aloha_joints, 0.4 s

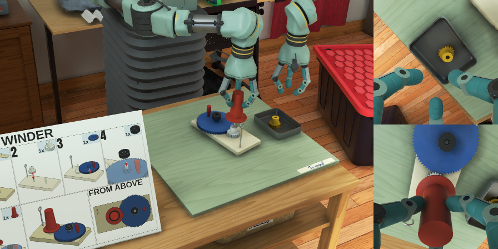R joints 90 -2 -83 49 -134 118 102, 605 29 153, 0 0 -100, 0 100 0, 29, tips 0 -22 145, 19 11 145, -20 12 146. L joints 99 29 -99 71 -115 106 -86, 604 208 159, 0 0 -100, -7 -100 0, 35, tips 0 26 146, 23 -13 147, -22 -13 146. Torso joints 336. Base. Camera 1715 -677 925, -75 37 -55, 42 91 3
[1.721, 0.506, -1.730, 1.244, -2.008, 1.855, -1.507, 0.25, 0.000, 0.026, 0.146, 0.023, -0.013, 0.147, -0.022, -0.013, 0.146, 1.579, -0.042, -1.444, 0.864, -2.340, 2.054, 1.780, 0.21, 0.000, -0.022, 0.145, 0.019, 0.011, 0.145, -0.020, 0.012, 0.146, 0.336, 0.000, 0.000, 0.000]

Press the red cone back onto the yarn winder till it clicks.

[1.732, 0.522, -1.739, 1.240, -2.005, 1.862, -1.532, 0.25, 0.000, 0.025, 0.146, 0.023, -0.013, 0.147, -0.022, -0.013, 0.146, 1.578, -0.043, -1.443, 0.860, -2.340, 2.051, 1.780, 0.10, 0.000, -0.012, 0.141, 0.000, 0.003, 0.136, 0.000, 0.004, 0.136, 0.336, 0.000, 0.000, 0.000]
